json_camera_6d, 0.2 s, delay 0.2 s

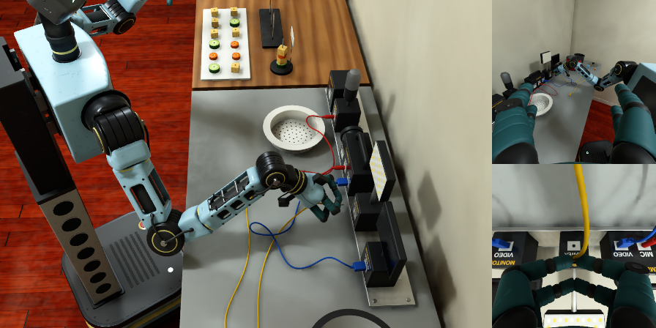R 230 99 1245, 77 38 51, -4 -77 64, 2, tips 19 -8 109, 19 10 108, -19 5 109, -19 -4 109. L -145 -465 1350, 36 84 -41, -92 23 -33, 112, tips 19 66 131, 19 -66 131, -19 -66 131, -19 66 131. Base. Camera 1981, 0 -64 -77
{"right": {"position": [0.230, 0.099, 1.245], "rotation": [-0.636, 0.513, 0.577, -0.040, -0.768, 0.639], "gripper": 0.002, "thumb": [0.019, -0.008, 0.109], "index": [0.019, 0.010, 0.108], "middle": [-0.019, 0.005, 0.109], "ring": [-0.019, -0.004, 0.109]}, "left": {"position": [-0.145, -0.465, 1.350], "rotation": [0.180, -0.495, -0.850, -0.916, 0.231, -0.329], "gripper": 0.112, "thumb": [0.019, 0.066, 0.131], "index": [0.019, -0.066, 0.131], "middle": [-0.019, -0.066, 0.131], "ring": [-0.019, 0.066, 0.131]}, "base": [0.000, 0.000, 0.000]}

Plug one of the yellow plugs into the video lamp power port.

{"right": {"position": [0.234, 0.108, 1.254], "rotation": [-0.635, 0.510, 0.580, -0.031, -0.767, 0.641], "gripper": 0.000, "thumb": [0.019, 0.005, 0.096], "index": [0.019, -0.010, 0.089], "middle": [-0.019, -0.016, 0.087], "ring": [-0.019, 0.016, 0.087]}, "left": {"position": [-0.145, -0.465, 1.350], "rotation": [0.181, -0.495, -0.850, -0.916, 0.231, -0.329], "gripper": 0.112, "thumb": [0.019, 0.066, 0.131], "index": [0.019, -0.066, 0.131], "middle": [-0.019, -0.066, 0.131], "ring": [-0.019, 0.066, 0.131]}, "base": [0.000, 0.000, 0.000]}
